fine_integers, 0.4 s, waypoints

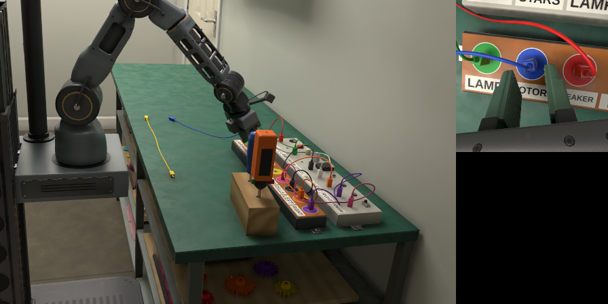R 547 -29 71, 47 14 -87, 28 -96 0, 28. Base. Camera 41 -1372 576, 29 89 -36, 96 -28 8
54725,-2891,7097,-29433,-4166,-7714,2781,0,0,0

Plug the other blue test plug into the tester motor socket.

51986,-1682,13625,-30236,-2736,-6138,2781,-1,0,3
